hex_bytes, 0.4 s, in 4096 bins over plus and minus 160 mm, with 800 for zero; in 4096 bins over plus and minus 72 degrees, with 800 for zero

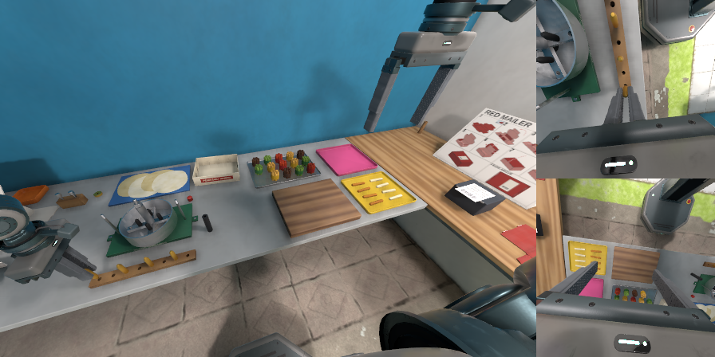R 301 182 407, 0 100 0, -96 0 -28, 128. L -509 534 200, 0 100 0, 28 0 -96, 11. Base. Camera 601, 0 67 75, 100 0 0

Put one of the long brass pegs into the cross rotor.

80080080080080080000085F721578800800800FF4800800800
